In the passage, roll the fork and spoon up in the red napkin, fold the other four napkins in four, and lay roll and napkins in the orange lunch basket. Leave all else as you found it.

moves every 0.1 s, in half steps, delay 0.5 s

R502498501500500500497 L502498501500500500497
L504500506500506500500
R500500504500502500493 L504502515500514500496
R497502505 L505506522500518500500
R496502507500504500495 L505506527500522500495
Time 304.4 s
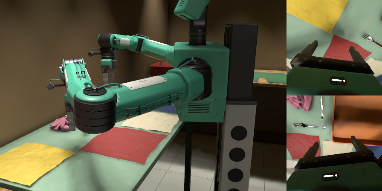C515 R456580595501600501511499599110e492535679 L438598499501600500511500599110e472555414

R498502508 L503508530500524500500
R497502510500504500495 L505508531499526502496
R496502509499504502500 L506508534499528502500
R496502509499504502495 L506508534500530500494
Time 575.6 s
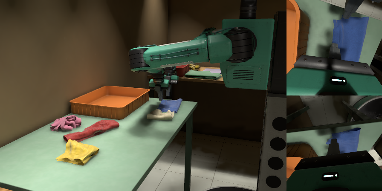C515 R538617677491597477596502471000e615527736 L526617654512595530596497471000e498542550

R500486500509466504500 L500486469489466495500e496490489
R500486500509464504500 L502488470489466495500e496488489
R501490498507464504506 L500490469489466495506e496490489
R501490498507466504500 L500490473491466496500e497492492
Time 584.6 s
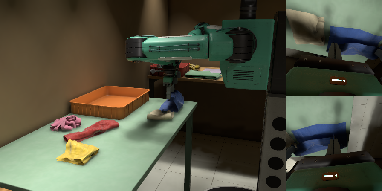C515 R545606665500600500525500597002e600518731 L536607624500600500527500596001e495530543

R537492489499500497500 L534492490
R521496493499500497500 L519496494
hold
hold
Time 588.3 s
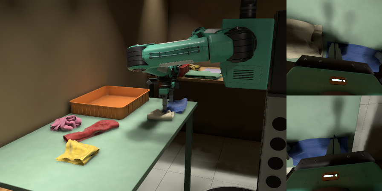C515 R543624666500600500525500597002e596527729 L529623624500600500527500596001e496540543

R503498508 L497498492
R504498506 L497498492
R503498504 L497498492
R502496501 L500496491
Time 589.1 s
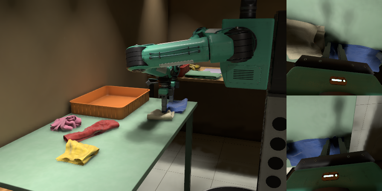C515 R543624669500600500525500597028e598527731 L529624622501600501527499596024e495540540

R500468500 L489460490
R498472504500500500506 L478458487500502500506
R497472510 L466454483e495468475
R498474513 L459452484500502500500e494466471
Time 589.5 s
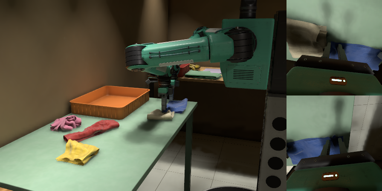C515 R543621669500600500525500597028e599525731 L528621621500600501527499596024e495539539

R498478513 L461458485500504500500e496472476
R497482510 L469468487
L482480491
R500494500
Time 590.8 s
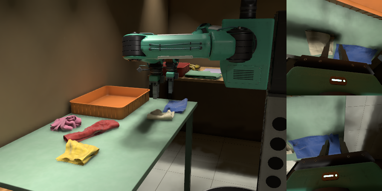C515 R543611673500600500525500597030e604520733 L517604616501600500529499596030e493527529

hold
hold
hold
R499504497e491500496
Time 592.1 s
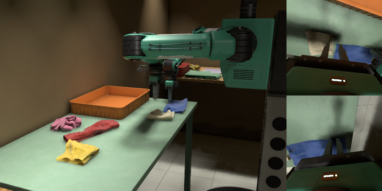C515 R541623668500600500525500597014e596525730 L517604616501600500529500596030e493527529

hold
hold
hold
hold
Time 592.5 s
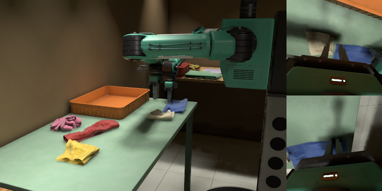C515 R540624668499600500525500597011e595526729 L517604616501600500529499596030e493527529

R502500496
hold
R501502498
R501502498
R501502498
hold
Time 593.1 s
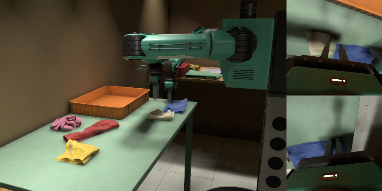C515 R540624668500600500525500597011e595526729 L517604616501600500529499596030e493527529

hold
R503500499500500500505
R502502501
R504500502500500500504
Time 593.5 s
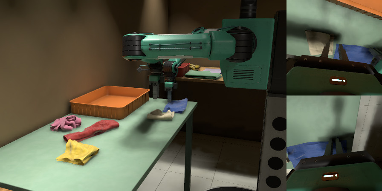C515 R540624668500600500525500597011e595527729 L517604616501600500529499596030e493527529

R505500503
R505502503500500500504
R504500504
R504500504500500500504
R504502504
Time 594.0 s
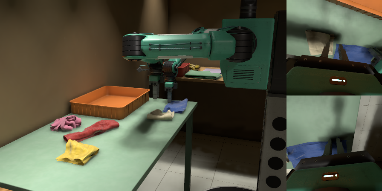C515 R540625668500600500525500597016e595527729 L517604616501600500529499596030e493527529

R505502503502500501505
R505500503
hold
R502502501
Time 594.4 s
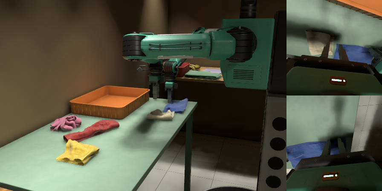C515 R541625669500600500525500597024e596527730 L517604616501600500529499596030e493527529

hold
hold
R503494499
R503488499
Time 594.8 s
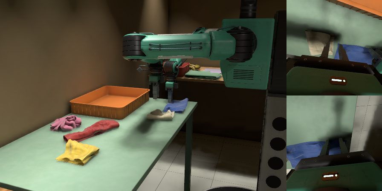C515 R541625670499600500525500597032e597527730 L517604616501600500529499596030e493527529

R501482498
R501480498
R507484499
R514490498
R530494499
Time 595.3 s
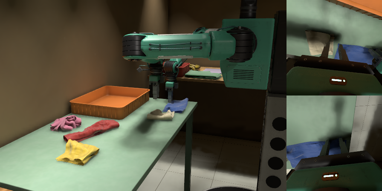C515 R542624670500600500525500597032e598527730 L517604616501600500529499596030e493527529

R542494501499498497500
R543496499
R537496498500498500500
R521498497
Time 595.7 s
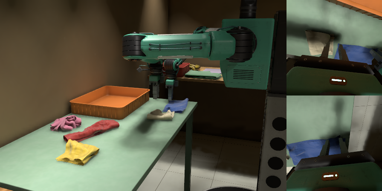C515 R542621670499600500525500597032e599525731 L517604616501600500529499596030e493527529

R507498499
hold
hold
R508506502
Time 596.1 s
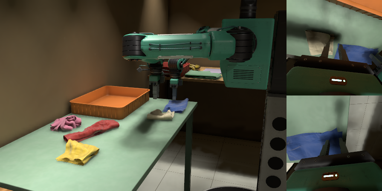C515 R549620670500600500524500597032e605525733 L517604616501600500529500596030e493527529

R513512504500500500496
R517516506
R515514505
hold
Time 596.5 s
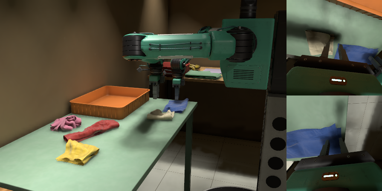C515 R552620670500600500523500597032e607525734 L517604616501600500529499596030e493527529

R503500499
hold
hold
hold
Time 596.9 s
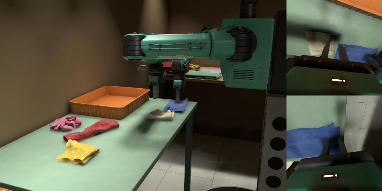C515 R554622672500600500523500597028e608526734 L517604616501600500529500596030e493527529

hold
R500500496499500502500
R499502493
R499504493
R498504495
R500504496
R502504496
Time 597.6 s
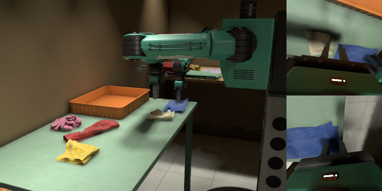C515 R555624672500600500523500597028e609527734 L517604616501600500529500596030e493527529

hold
hold
R504504497497500501500
hold
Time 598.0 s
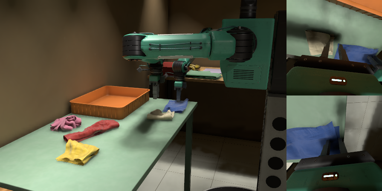C515 R555625671499600499523501597028e609528734 L517604616501600500529500596030e493527529

R502504496500500500496
R501504494
R502504492498500499496
R501504489
R501504489500500500496
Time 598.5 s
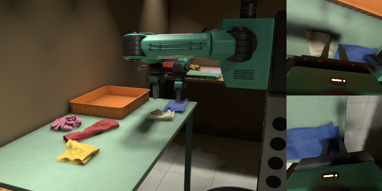C515 R555625671499600499523501597028e609528734 L517604616501600500529499596030e493527529

R501504489
R503504490500500500496
R503504490
R502504492498500499496
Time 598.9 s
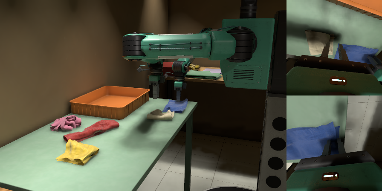C515 R554625671499600499523501597022e608528734 L517604616501600500529499596030e493527529

R501504494
R501504494500500500497
hold
R504504497500500500497
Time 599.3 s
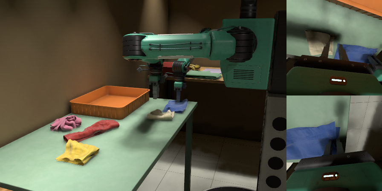C515 R554625669499600499523501597014e607528734 L517604616501600500529499596030e493527529

hold
hold
hold
R503506499
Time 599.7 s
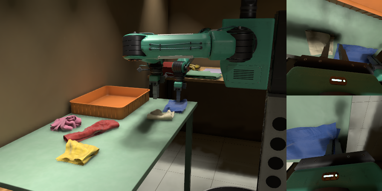C515 R554625668500600499523501597006e606528733 L517604616501600500529500596030e493527529

hold
R504504497
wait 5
R502498496 L489488486
R502490492 L475476474499502502500
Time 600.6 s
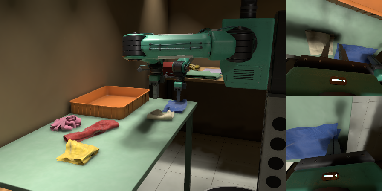C515 R554625668499600499523501597002e606528733 L517604616501600500529499596030e493527529

R499482488 L464470464
R500478487 L461468461500502500500
R498474486503500499500 L458468459502504501500
R497472483 L453472459501504503500
R497470479 L447474458502504505500
R496468476503502499500 L440474459503504508500e506478452
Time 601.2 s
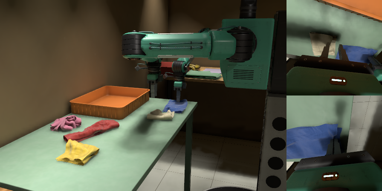C515 R554623667500600499523501597002e606528733 L513601613500600500530500595030e492525526

R494466471 L436476457504504511500
R494464466503502499500 L432478457503504513500
R494466463503502499500 L434480458503504513500
R494472463504502497500 L433484460505502513500
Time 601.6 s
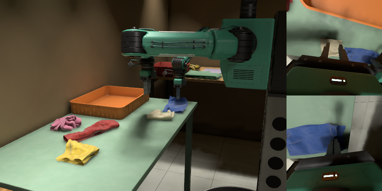C515 R553619665500600500523500597002e604526733 L505596606499600501532500595030e493522515

R493476461506502496500e443482470 L433490460505502513500
R492480454509502495500 L431492459504500511500
R491482451511500496500 L431494459504500511500
R492484449513500495500 L433496460505500513500
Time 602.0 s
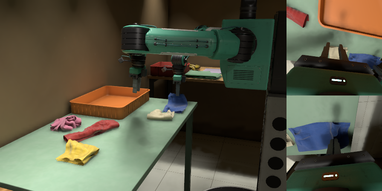C515 R552611658501600502525498597002e598523731 L489590596491600504536500593030e494518504

R493486456513502495500 L443494467504500511500
R495490464511502496500 L455494473503500508500
R498494481 L478496487502500505500e503494495
Le501496498
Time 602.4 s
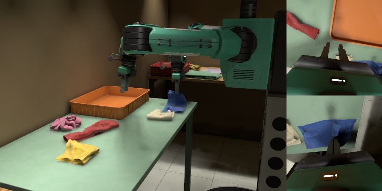C515 R549606649503600507526492596002e587520725 L473588588483598507536500593030e496518495

L504496502
hold
hold
hold
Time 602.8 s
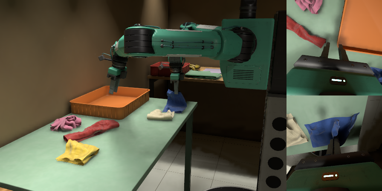C515 R547604641506599516526483595002e573518715 L462588581476597510537500593030e498519488

L501498503
R502500501
hold
hold
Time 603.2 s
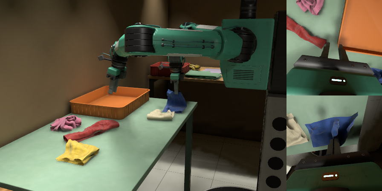C515 R547604641506599515526483595002e572518714 L462588581476596510537500593030e499518488

hold
hold
hold
hold
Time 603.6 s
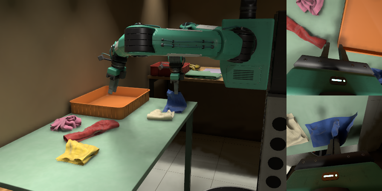C515 R547604641506599515526483595002e572518714 L461588582476596510536500593030e498518488

R498502490508502497500
R496506480518502495500
R494510471523502494500
R493512470526502493500
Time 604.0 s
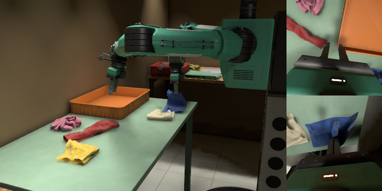C515 R547604641506599515526483595002e572518714 L461588582476596510537500593030e498518488

R493512470527504491500
R494512472524504492500e444504423
R495514475521504493500
R495518478523504494500
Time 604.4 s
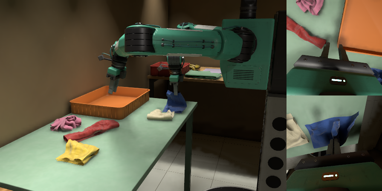C515 R546605638509597524526475593002e567518710 L461588582476596510537500593030e498518488

R496522480522502495500
R496522480521502495500
R497524483521502493500
R497526483521502493500
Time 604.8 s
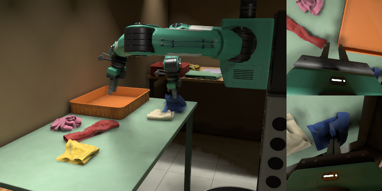C515 R544608632516590541527456586002e554519693 L461588581476596510537500593030e498518488

R498526486521500493500 L504498502
R498522490519500494500
R500514496513500497500
R501504498
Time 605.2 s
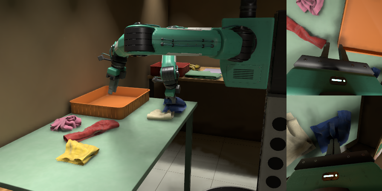C515 R543613627521581554526442577002e546523679 L461588581476596510536500593030e498518488

hold
hold
hold
hold
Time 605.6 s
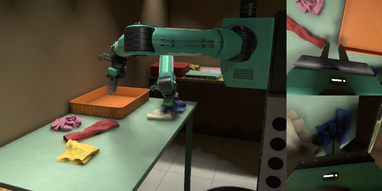C515 R542618625526571566523429567002e541529666 L461588581476596510537500593030e498518488

R503498504
hold
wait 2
R505486509489498504500
R507474517479498505500
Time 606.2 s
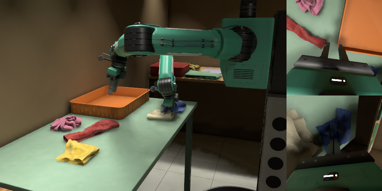C515 R542619624526570566523429567002e541530665 L461588581476596510537500593030e498518488

R509466522471498508500
R510466525469498509500
R509466527469498509500
R511468528469498509500
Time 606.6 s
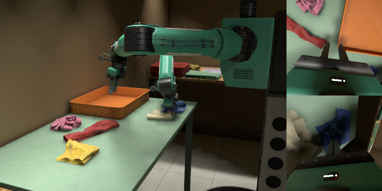C515 R542618625526570566523429567002e541530665 L461588581476596510537500593030e498518488

R512472530468496511500
R513478533471496510500
R513482538471498510500
R512484539471498510500
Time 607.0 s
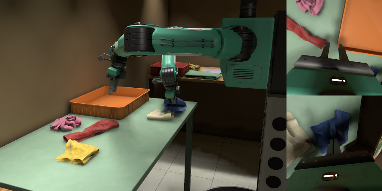C515 R543612629520583552525444579002e546523681 L461588582476596510537500593030e498518488

R512486539471498510500
R513490542472498511500
R514498545472498511500
R513506546472498511500
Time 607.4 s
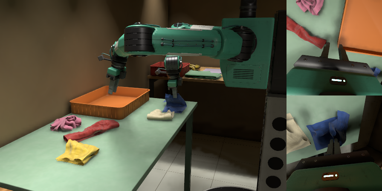C515 R545607634513593534526464589002e559518700 L461588581476596510537500593030e498518488

R515514547473498509500
R514520549475498510500e607520550
R512524548475498510500e601520539
R512526544475498510500e598518533
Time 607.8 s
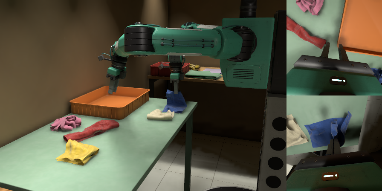C515 R548604644504599511527489596002e578518719 L461588582476596510537500593030e498518488

R511532541478498509500
R510538538479498510500
R509542536480498508500
R507540530481498506500
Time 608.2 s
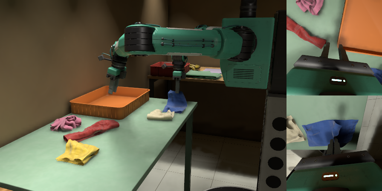C515 R550606652498600492526508596002e601523732 L462588582476596510537500593030e498518488

R506534523484500505500
R504526515488500507500
R503514508
hold
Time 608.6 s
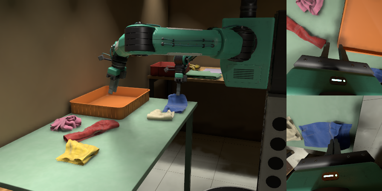C515 R552613662491596475523527594002e621527737 L462588582476596510537500593030e498518488

hold
R501498498
hold
hold
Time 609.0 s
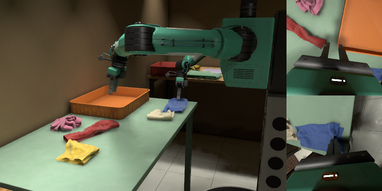C515 R554622668485591461520541589002e630531738 L461588582476596510537500593030e498518488

R502498496
hold
R500498496
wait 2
R503498499
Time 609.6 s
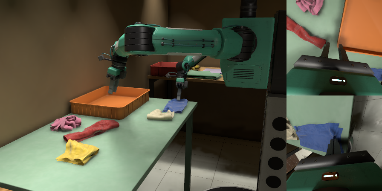C515 R554622669485591461520542589002e630531738 L462588582476596510537500593030e498518488

hold
Re507518499
Re517538497
R503500499498500499500e520542496
Re515534496
Re513532495
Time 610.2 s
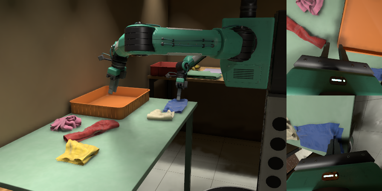C515 R554622668485591461519542589002e630531738 L461588582476596510537500593030e498518488

R501498498e513532495
Re514536494
Re512536493
Re512534493
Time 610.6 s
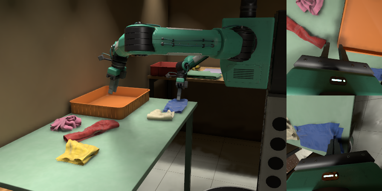C515 R554622668485591460520542589002e633537738 L462588582476596510537500593030e498518488

Re511532492
Re512536490
Re512536490
Re512538488
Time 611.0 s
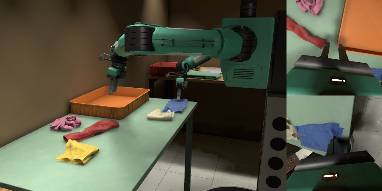C515 R554622668485591460520542589002e637544736 L461588582476596510537500593030e498518488

Re512538488
Re512540486
Re512542484
R501500498500502500500e513544482
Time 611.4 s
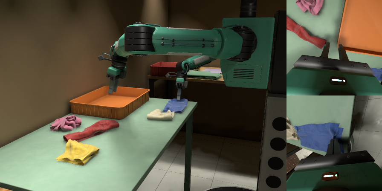C515 R554622668485591460519542589002e640551735 L461588582476596510537500593030e498518488

Re512548479
Re512550477
R503498499e512550475
Re512554470
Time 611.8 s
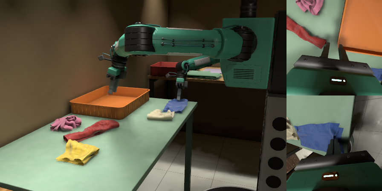C515 R554622668485591460519542589002e643559732 L462588582476596510537500593030e498518488

R504500504495500502500e520536478
R507500512484502505500
R508498520477504506500
R508498524474504507500
